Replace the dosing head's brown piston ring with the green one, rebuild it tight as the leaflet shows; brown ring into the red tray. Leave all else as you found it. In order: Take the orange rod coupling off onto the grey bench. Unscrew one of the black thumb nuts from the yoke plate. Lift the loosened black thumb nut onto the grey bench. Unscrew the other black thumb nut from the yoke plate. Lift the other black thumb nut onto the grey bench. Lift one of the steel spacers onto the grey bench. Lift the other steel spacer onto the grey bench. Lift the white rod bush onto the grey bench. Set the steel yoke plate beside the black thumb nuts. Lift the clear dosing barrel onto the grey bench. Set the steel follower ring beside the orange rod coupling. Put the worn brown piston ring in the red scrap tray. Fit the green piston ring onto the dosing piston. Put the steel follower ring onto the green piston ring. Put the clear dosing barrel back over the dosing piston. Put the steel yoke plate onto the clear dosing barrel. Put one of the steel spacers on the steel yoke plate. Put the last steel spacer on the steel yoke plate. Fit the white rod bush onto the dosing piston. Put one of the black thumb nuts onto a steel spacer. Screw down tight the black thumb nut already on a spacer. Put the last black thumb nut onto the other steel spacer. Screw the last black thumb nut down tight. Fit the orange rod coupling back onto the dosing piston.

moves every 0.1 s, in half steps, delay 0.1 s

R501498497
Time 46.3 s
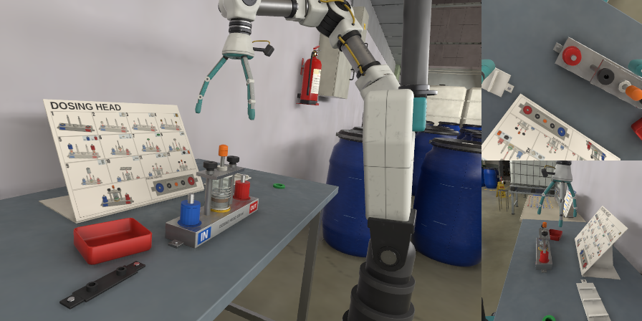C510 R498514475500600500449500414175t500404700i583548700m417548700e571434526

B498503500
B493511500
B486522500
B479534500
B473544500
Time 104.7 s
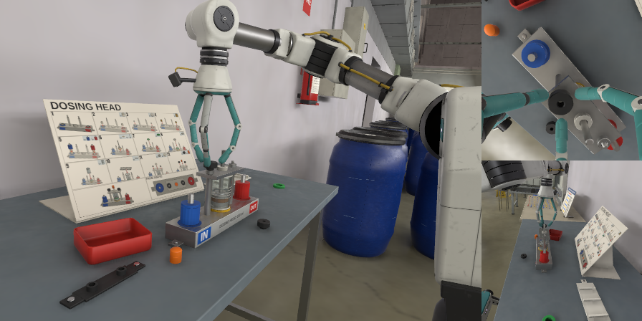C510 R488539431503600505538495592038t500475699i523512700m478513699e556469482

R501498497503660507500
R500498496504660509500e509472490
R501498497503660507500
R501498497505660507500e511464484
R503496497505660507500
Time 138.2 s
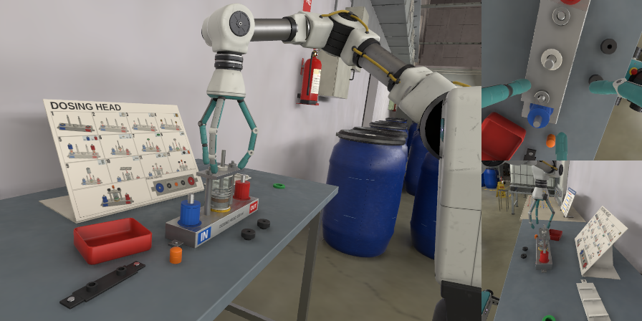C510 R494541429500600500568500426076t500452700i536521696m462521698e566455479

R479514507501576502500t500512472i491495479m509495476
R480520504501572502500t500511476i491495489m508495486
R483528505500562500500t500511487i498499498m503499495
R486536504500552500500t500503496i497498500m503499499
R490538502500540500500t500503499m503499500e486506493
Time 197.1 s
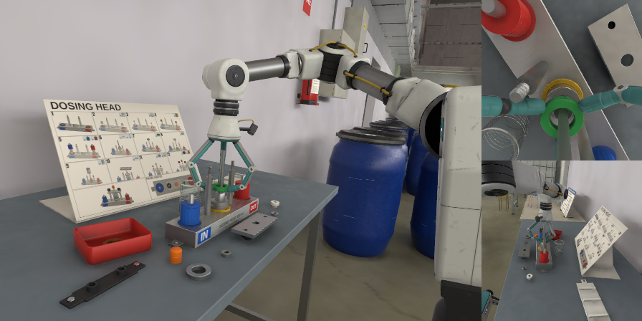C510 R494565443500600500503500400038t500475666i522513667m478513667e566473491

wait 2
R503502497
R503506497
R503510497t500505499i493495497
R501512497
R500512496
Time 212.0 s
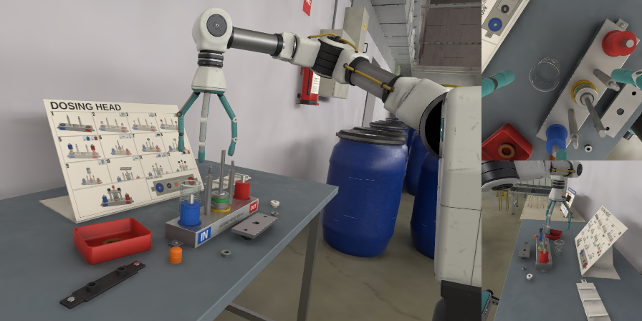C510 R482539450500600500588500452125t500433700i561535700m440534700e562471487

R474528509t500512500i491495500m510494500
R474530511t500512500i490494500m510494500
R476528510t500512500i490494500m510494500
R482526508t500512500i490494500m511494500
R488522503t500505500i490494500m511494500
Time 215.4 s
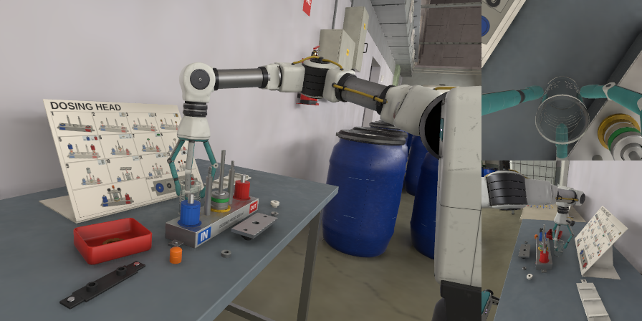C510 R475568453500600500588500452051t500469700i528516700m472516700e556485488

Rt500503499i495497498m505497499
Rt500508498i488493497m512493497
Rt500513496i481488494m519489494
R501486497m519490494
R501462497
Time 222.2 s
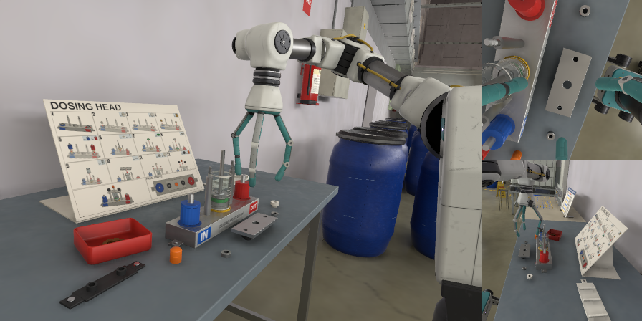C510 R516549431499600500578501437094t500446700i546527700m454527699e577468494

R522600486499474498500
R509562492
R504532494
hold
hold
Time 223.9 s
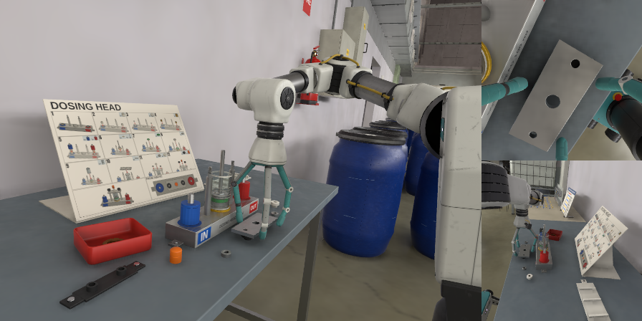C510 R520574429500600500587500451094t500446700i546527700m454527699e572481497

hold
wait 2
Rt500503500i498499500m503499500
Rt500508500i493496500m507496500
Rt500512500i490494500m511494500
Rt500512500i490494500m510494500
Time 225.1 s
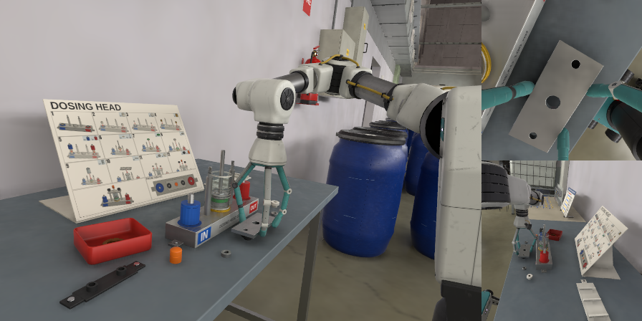C510 R520575429500600500587500451063t500456699i528520698m472520698e572481497

R501484497t500523496i489487497m511487497
R501468497t500522497i494486498m508486498
R501438497t500521497i495485498m507485498
R498410496i495484498m506484498
R491378500e528450494
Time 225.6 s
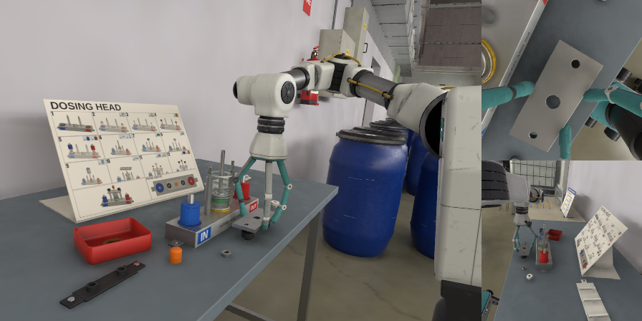C510 R520570429500600500587500451059t500456699i525519698m474520698e573479497

R483354505i496484497m505483497e528442490
R465344515e522444486
R451344524500498500500t500522496i497484497m504483497e513446481
R438352532
R425362537i498484497m503484497
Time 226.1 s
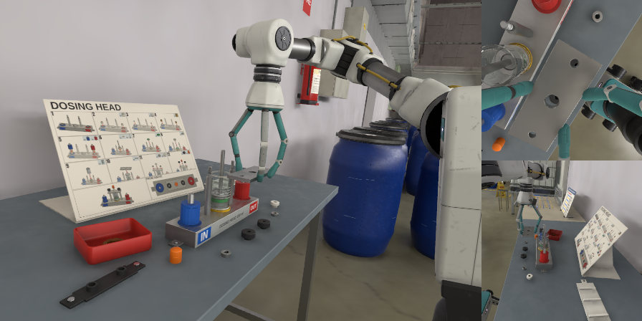C510 R512539432500600499587500451059t500455699i526518698m474518698e577467493

R415396544
R409438547i499485498m502484498
R430492535
R461526520503498501500
R487532506
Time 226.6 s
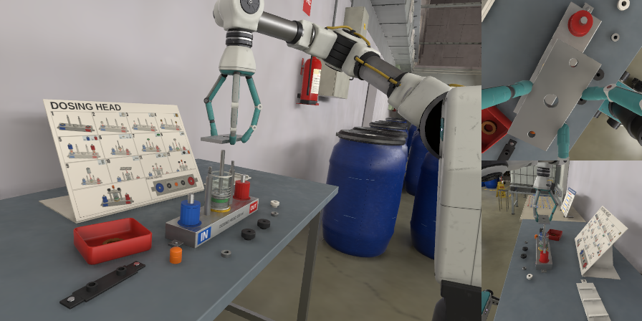C510 R497529440501600499588499452060t500454699i526517698m474518699e571465489

hold
hold
hold
hold
R503514497501502502500
R504530494e501514508
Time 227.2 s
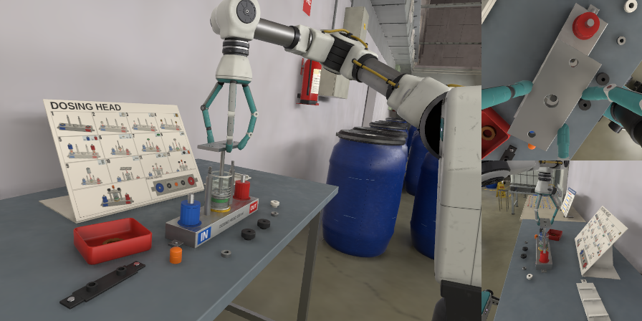C510 R497532441500600500588500452060t500454699i526517698m474518699e571466490

R505546496e500518509
R503548497500502500500e500518509
R503540497
R502528495
R502514495
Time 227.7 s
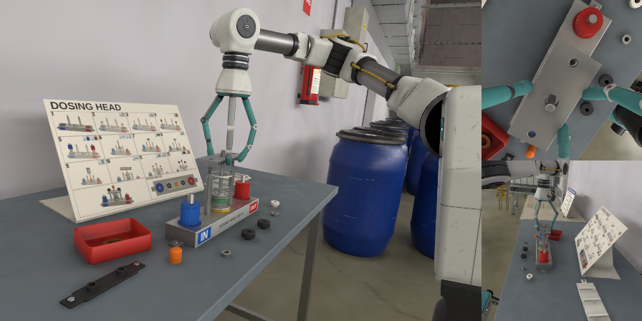C510 R497541441500600500587500451060t500454699i526517698m474518699e570469491

hold
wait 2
R501496497
hold
R501498497
R501502497
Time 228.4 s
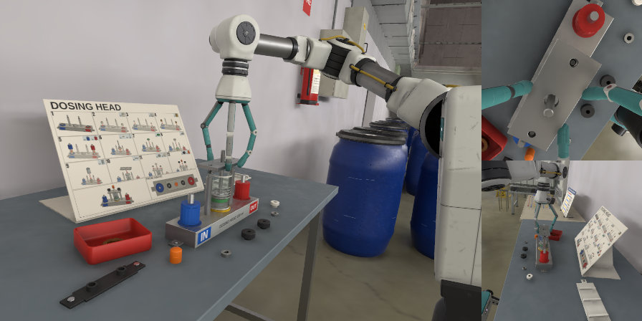C510 R498542441500600500587500451060t500454699i526517698m474518699e570470491

R501506497
R501510497
R501510497
R501510497
R501508497
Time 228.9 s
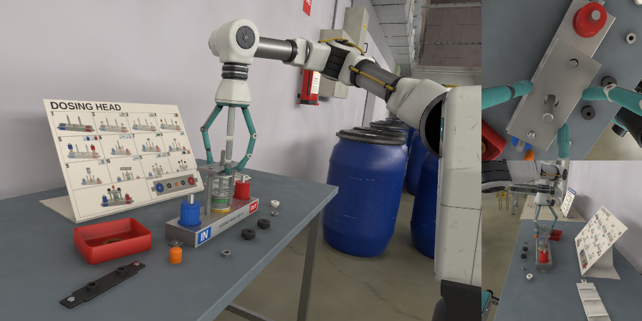C510 R497545441500600500587500451060t500454699i526517698m474518699e570471492

hold
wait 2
R502498495
R504498494
hold
R504498494
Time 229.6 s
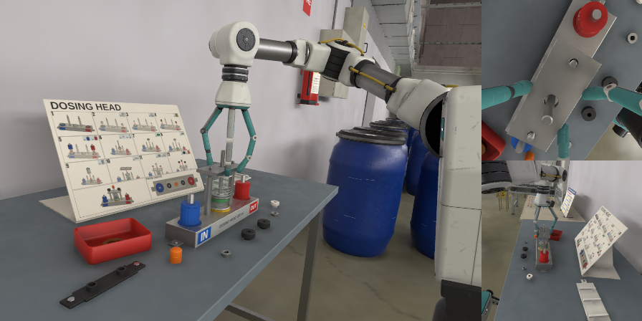C510 R498546441500600500587500451060t500454699i526517698m474517698e570471492

hold
hold
R501494497
R499494498
R497494499
R496494500
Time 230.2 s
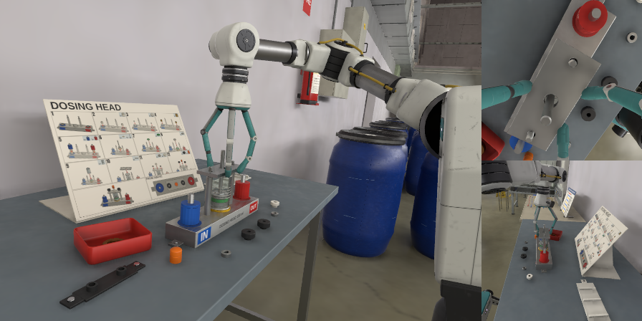C510 R498546440500600500587500451060t500454699i526517698m474517699e570471492

R496494500
hold
R497494499
hold
R499494498
R501496497
R503496497
hold
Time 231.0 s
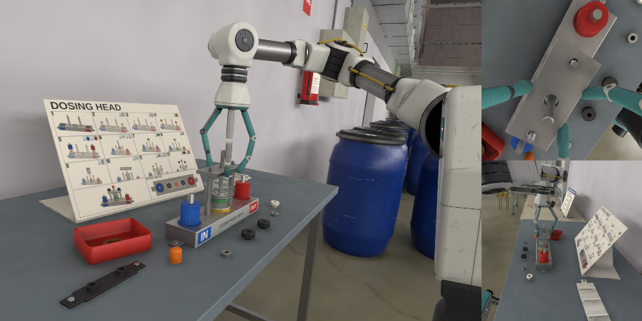C510 R497546441500600500587500451060t500454699i527517698m474517699e570471492

hold
R501496497
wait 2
R501498497
R501500497
R501502497
R501502497
R501502497
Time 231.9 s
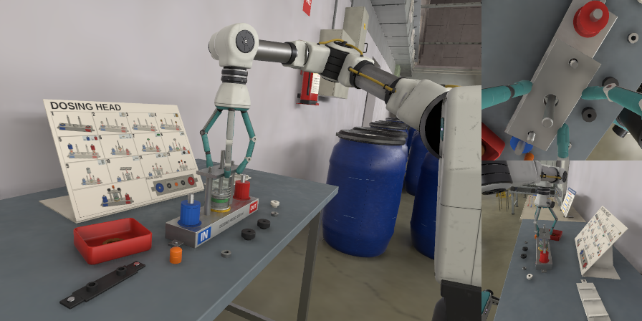C510 R497547441500600500587500451060t500454699i526517698m474517699e570472492

R501502497
hold
hold
R501500497500498500500t500518498i497493499m504492499
Rt500506500i500496500m501496500
Rt500499500i501500500m499500500
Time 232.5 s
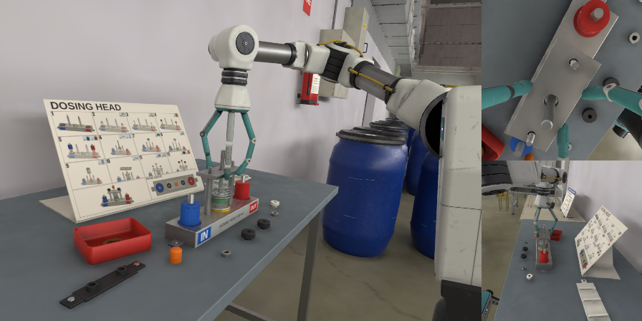C510 R497548441500600500587500451060t500454699i526517698m474518699e570472492

R502500495502500499500t500499500i502500500m498500500
Rt500498500i503500500m498501500
R500498496t500498500i503501500m497501500
R501488497t500495500i507503500m493503500
R501474497500502500500t500490500i517508501m484508501
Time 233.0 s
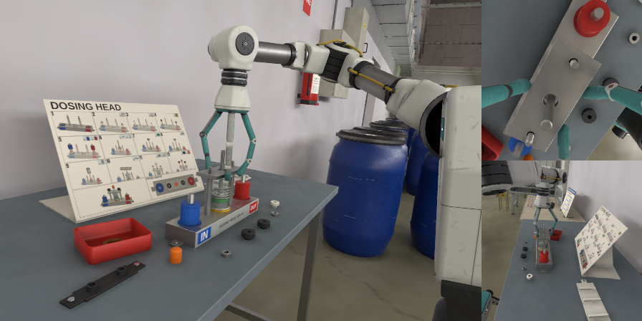C510 R498548440500600500587500451066t500450700i529518699m472519699e569472492

R504456498500512500500t500492500m485507501
R507440501500528500500t500497500m489505500
R516432506500558500500t500502500m496501500e526462495
R523432512501586502500t500504500
R527438512500600500500t500504500
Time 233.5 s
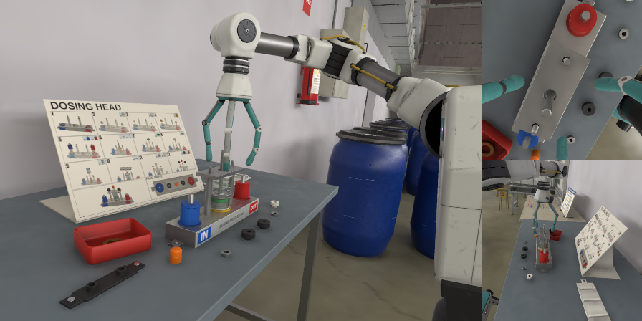C510 R499539441500600500577500436095t500443700i545526700m454527700e573466491

R527446512500596500500i501500500
R518462507500568500500
hold
hold
hold
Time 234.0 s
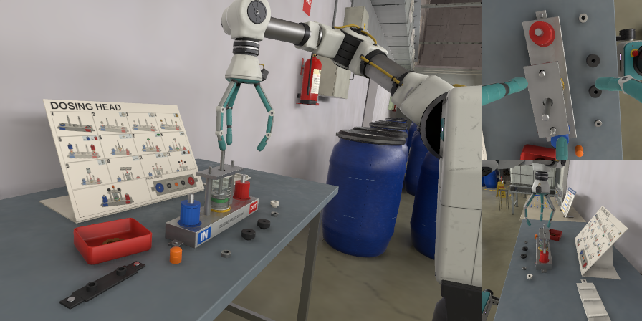C510 R503531444500600500537500407094t500446700i546526700m454527700e578462491

hold
hold
R501498497t500498500i502502500m498501500
Rt500488502i511507502m489506502
Rt500472502i524514502m476514502
Rt500465500i531518500m469518500
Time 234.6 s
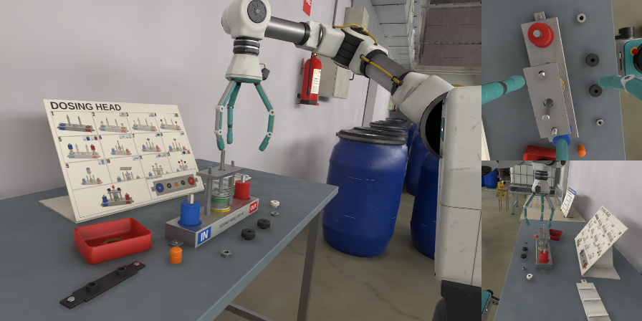C510 R503530444500600500536500407122t500432702i558534702m442534702e578462491

Rt500472498i525514498m475514498
hold
Rm495503499
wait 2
R504504500500502500500t500505500i496498500m505497500
R510510502500504500500t500511500i491495500m510494500
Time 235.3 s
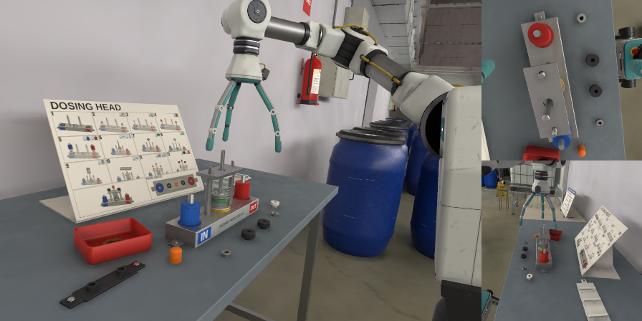C510 R503530444500600500536500407175t500404700i583548700m416548700e578462491

R516514506t500511500i491495500m509495500
R517516508500504500500t500511499i491495499m509495499
R519518509500504500500t500511500i491495500m509495500
R521522508500504500500t500512500i491495500m509495500
R525528511500506500500t500512500i490494500m510494500
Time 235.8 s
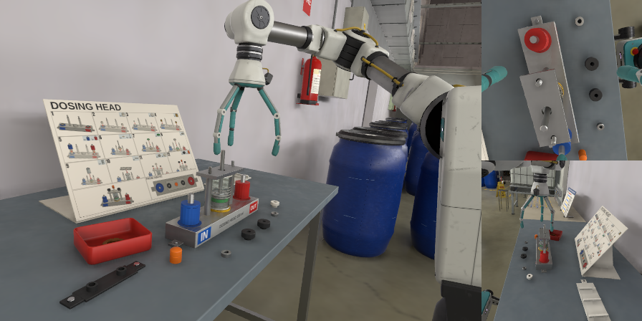C510 R505533445500600500533500406146t500421699i569540700m431540700e580463493

R530534513500508500500t500512500i491494500m509494500
R531536517500508500500t500512500i490494500m510494500e532514519
R533538516500508500500t500512500i490494500m510494500e532516519
R534538518500508500500t500512500i490495500m510495500
R534538518500508500500t500512500i490494500m510494500
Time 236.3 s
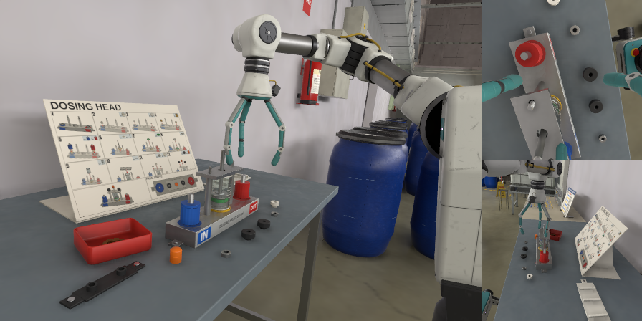C510 R510540449500600500529500404108t500441700i553530700m447531700e586466496

R535540520502508499500t500512500i490494500m510494500
R535540520502508499500t500512490i490494500m510494500
R536540517500508500500t500512479i490494489m510494489
R536542517500510500500t500512470i489494479m511494479
R536542517500510500500t500511479i490494470m510494470
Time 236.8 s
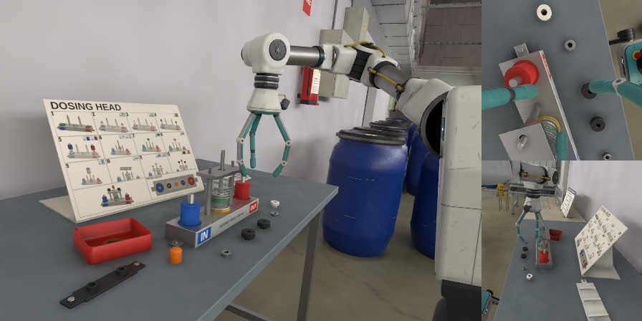C510 R517549453500600500524500403068t500463689i536521697m464521697e592470500

R536542517500508500500t500511490i491495479m509495479
R534542518500508500500t500503498i492495489m508495489
R534542518500508500500t500504500i498499498m502499498
R532542519500508500500t500502500i496498500m503498500
R531542515502508499500t500504499i497499499m503499499
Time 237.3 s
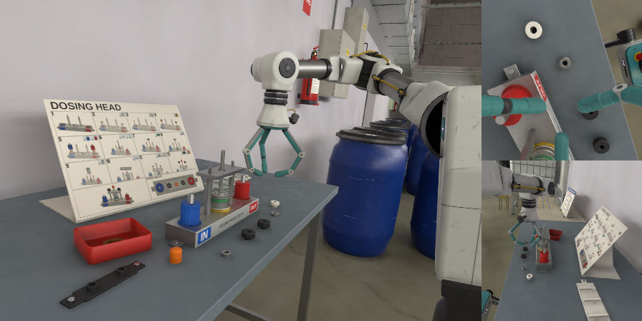C510 R524557457499600500517500402037t500475668i522512667m478512667e599476504

R526544515t500501500i498499500m502499500
R522546510500506500500e523518507
R519546509t500499500e523518507
R518546507500504500500e518520507
R516542506500504500500
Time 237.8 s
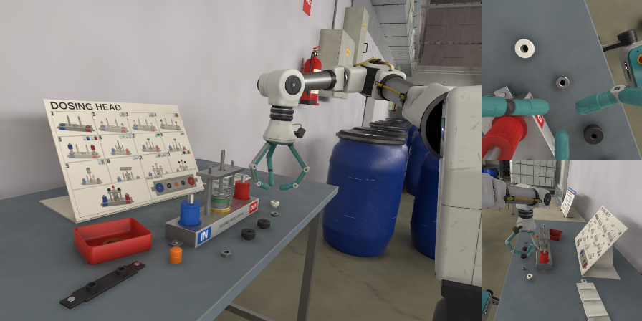C510 R530568460500600500513500401032t500478667i520511667m480511667e605480506

R512538503
R508530503
R504526500
R504522498
R504522498
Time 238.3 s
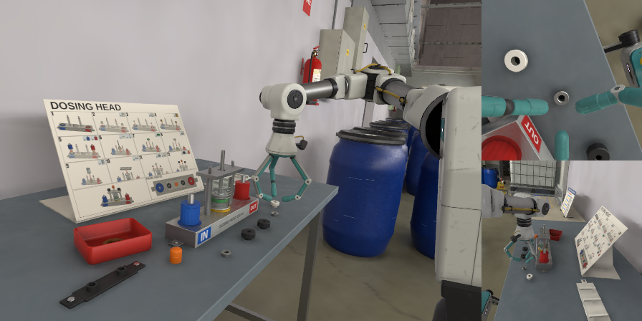C510 R532575462500600500511500401033t500478667i520511668m480511667e606483507

hold
R501508497
hold
hold
hold
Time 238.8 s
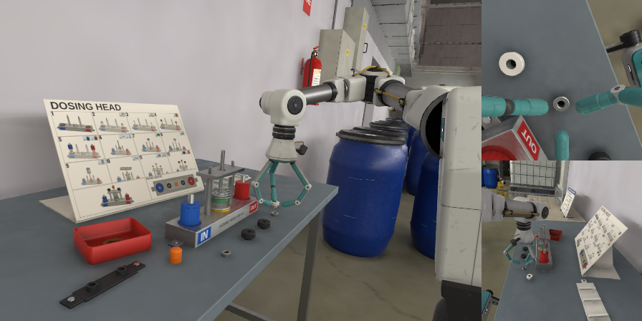C510 R532578462500600500511500401033t500478667i520511668m480511667e605485507

R499510498
R500522500
R500536500
R501540502
R502536499
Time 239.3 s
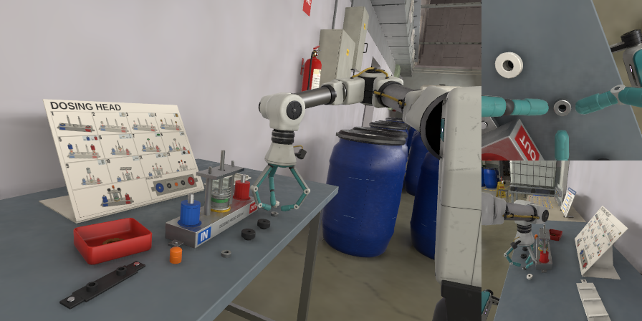C510 R532582462500600500511500401033t500478667i520511668m480511667e605486507

R501526497
R501516497
hold
hold
Rt500500501
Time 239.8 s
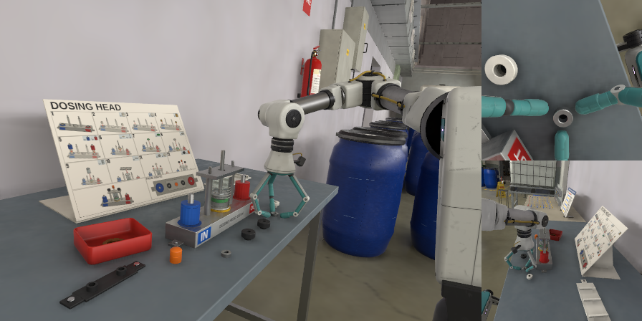C510 R532586462500600500511500401032t500478667i520511667m480511667e604488508

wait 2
Rt500504501i496497500m504497500
hold
Rt500504501i496498500m504498500
Rt500504501i496498500m504498500
Rt500504501i496498500m504498500
Rt500504501i496498500m504498500
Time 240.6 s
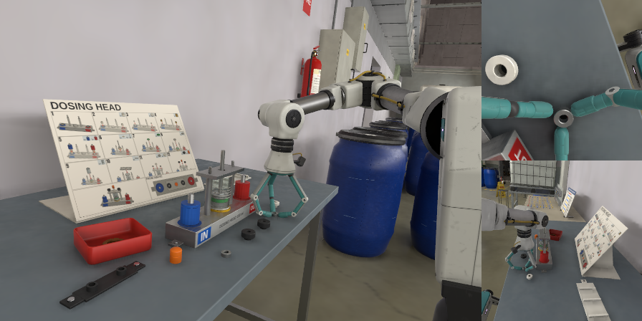C510 R532586462500600500511500401019t500485666i514508667m486508667e604488508

Rt500499501i499500500m501500500
Rt500501499i497498498m503498498
Rt500503498i494497497m506497497
hold
R501484497
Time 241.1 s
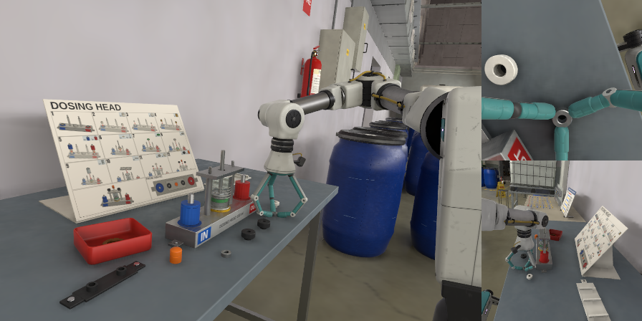C510 R532586462500600500511500401016t500486666i513507667m487507667e604488508

R501458497
R497416497e519466494
R491376495502502499500
R474350490
R448340481500504500500
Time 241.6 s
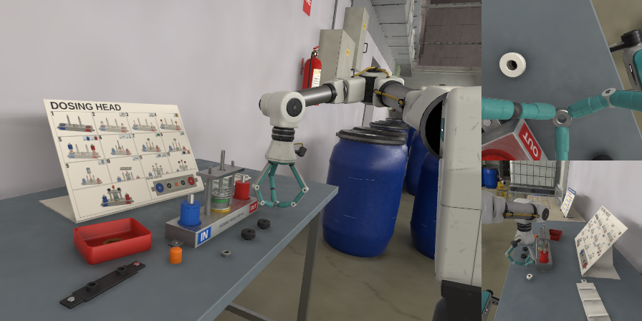C510 R531576462500600500511500401015t500486666i512507667m488507667e605484507

R421344474499506498500e443430470
R401354469499508498500e420428461
R382378465500510500500e399430450
R366412458500512500500e383450447
R379460464
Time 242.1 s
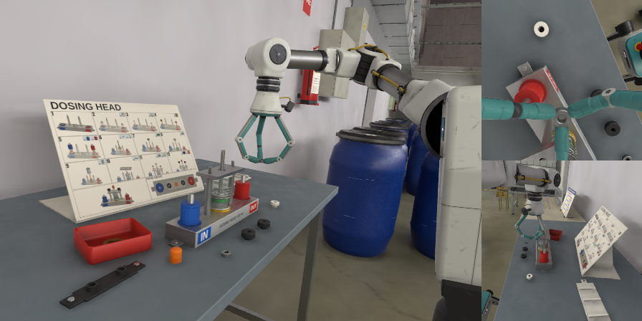C510 R516547458500600500507500400015t500486666i512507667m488507667e594470500

R418514473500506500500
R461538486
R491534495
hold
hold
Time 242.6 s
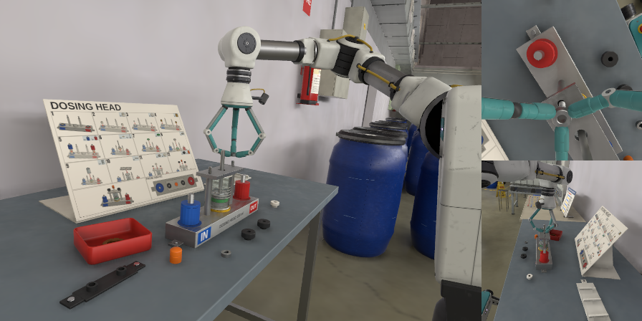C510 R500546454501600500502500400015t500486666i512507667m488507667e579468495

R501500497501500502500
hold
hold
R502500495m504497498
R502504495
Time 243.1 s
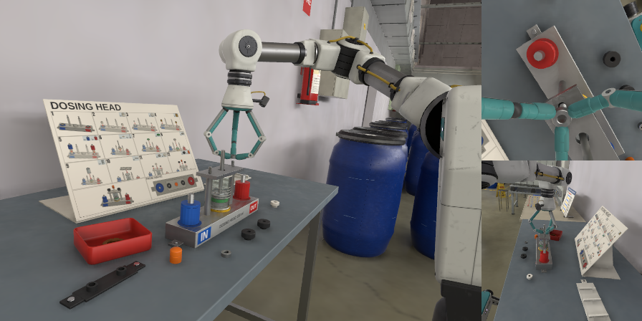C510 R500547454500600500502500400015t500486666i512507667m488507667e579468495

R502508495
R501510497
R501510497
R501510497
R500510496
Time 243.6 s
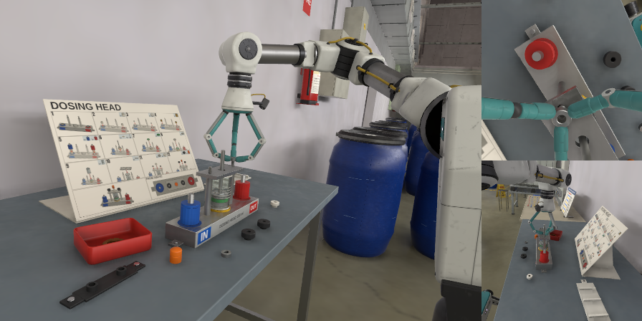C510 R501549454500600500502500400015t500486666i512507667m487507667e579469495

R500512496
R501512497
R501512497
R501510497
R501510497i496497498m505497497
